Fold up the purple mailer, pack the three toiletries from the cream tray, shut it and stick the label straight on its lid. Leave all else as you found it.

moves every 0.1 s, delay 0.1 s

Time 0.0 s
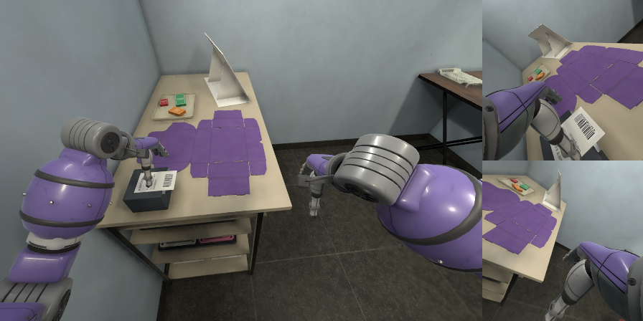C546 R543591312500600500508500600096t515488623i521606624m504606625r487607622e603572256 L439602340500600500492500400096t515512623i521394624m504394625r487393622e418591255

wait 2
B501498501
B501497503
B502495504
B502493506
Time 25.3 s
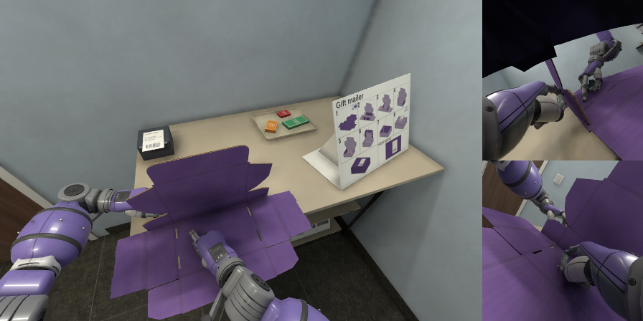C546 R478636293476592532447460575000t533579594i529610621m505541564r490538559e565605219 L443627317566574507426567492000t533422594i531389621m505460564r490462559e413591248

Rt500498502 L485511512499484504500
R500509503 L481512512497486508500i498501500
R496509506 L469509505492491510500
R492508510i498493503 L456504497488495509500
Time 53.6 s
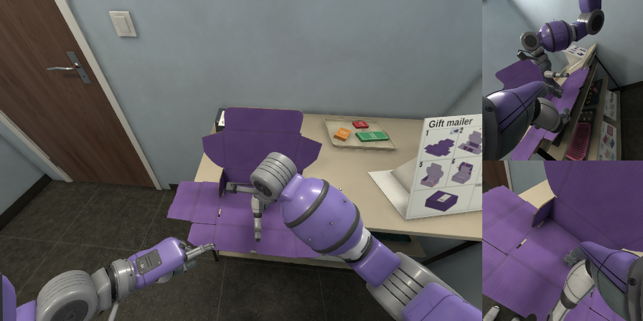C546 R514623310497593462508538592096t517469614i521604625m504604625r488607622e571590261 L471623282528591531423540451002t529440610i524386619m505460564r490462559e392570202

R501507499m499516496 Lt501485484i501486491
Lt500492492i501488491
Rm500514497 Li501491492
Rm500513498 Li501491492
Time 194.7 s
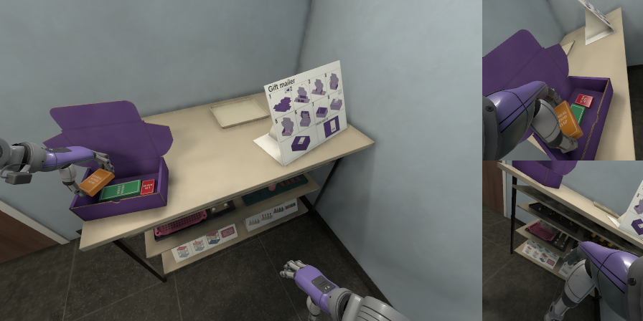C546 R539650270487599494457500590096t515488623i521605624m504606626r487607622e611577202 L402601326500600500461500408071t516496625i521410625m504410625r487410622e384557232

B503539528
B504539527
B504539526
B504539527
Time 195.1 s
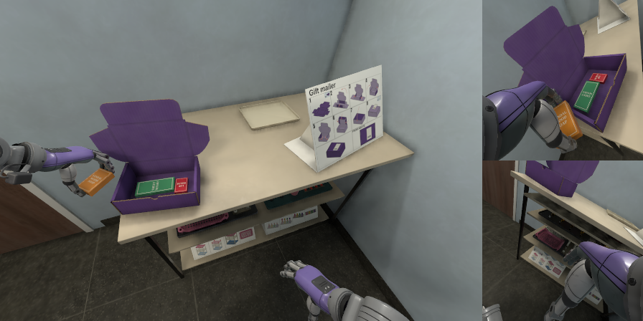C546 R539650270487599494457500590096t515488623i521605624m504606626r487607622e612578202 L401601326500600500461500408071t515496624i521410626m504410625r487410621e384557232

B503537526
B503536525
B503535524
B503533523
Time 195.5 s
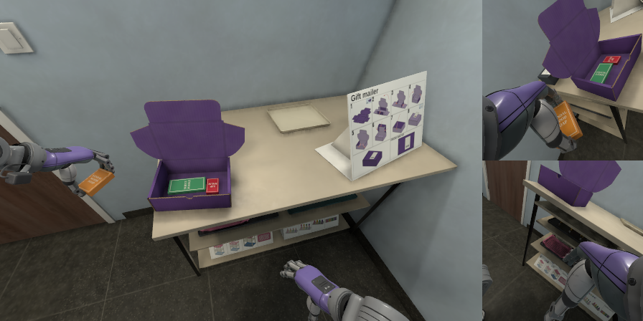C546 R539650270487599494457500590096t515488623i521605624m504606626r487607622e611578203 L402601326500600500461500408071t515496624i521410626m504410625r487410621e383557232

B503531521
B503529520
B503526518
B502525517
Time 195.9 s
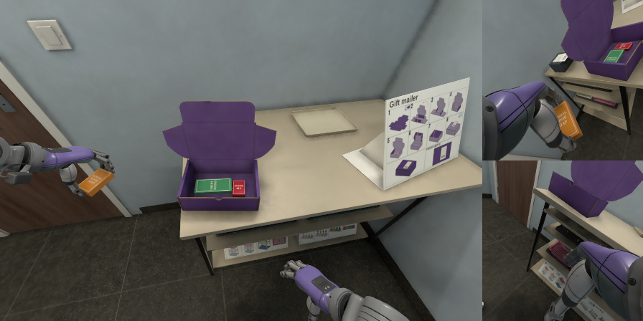C546 R540650270487599494457500590096t515488623i521605624m504606626r487607622e611577203 L402601326500600500461500408071t515496624i521410626m504410625r487410621e383557232

Lt501476498 B502522515
B502519513
B502515510
B501512508
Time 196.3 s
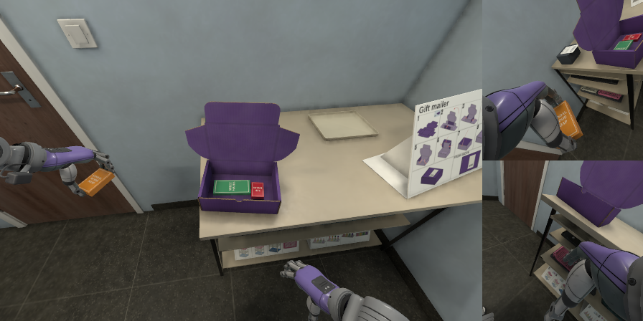C546 R540650270487599494457500590096t515488623i521605624m504606626r487607622e611578203 L402601326500600500461500408071t515496624i521410626m504410625r487410621e383557232

B501509506
B501506504
hold
hold
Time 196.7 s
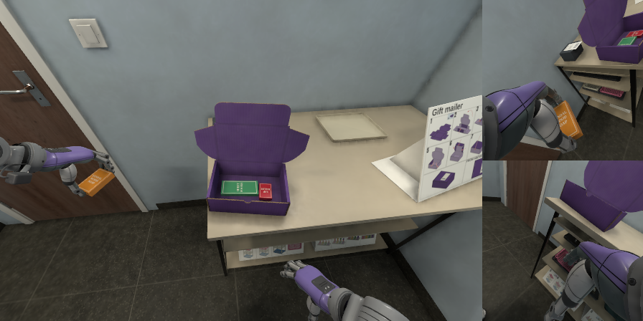C546 R540650270487599494457500590096t515488623i521605624m504606626r487607622e610578204 L402601326500600500461500408071t515496624i521410626m504410625r487410621e382557232

hold
hold
hold
hold
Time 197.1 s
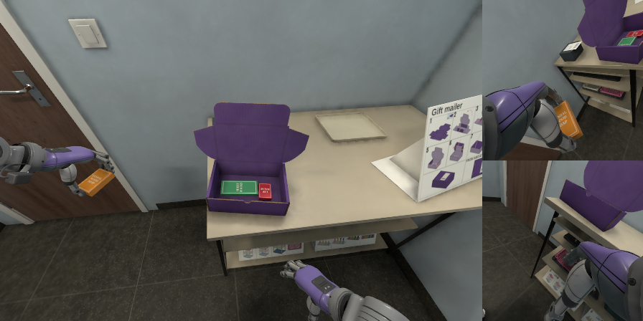C546 R540650270487599494457500590096t515488623i521605624m504606626r487607622e610577204 L402601326500600500461500408071t515496624i521410626m504410625r487410621e381557232

hold
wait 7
R499481511500498500500t500508501i500492501m500497499r500496500 L517500500500508500500
R498461522500496501500t500514501i500487501m500491499r500491500 L534500500500515500500
R498453527499496501500t500516501i500485501m500488500r500488500 L540499501500518500500
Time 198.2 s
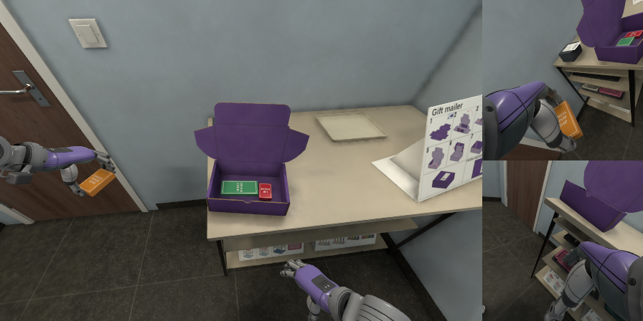C546 R539647272487599494456500590096t515490623i521603625m504605625r487606622e611577206 L404601326500600500457500410071t515496624i521410626m504410625r487410621e382557233

R498455527499496500500t500513500i500487500m500487500r500488500 L540499500500518500500
R500458528500496501500t500513500i500488500m500487500r500488500 L539499500500518500500
R504461530500496501500t500514500i500488500m500488500r500488500 L540499500500518499500
R512467535499496501500t500514500i500488500m500488500r500488500 L540499500500517499500
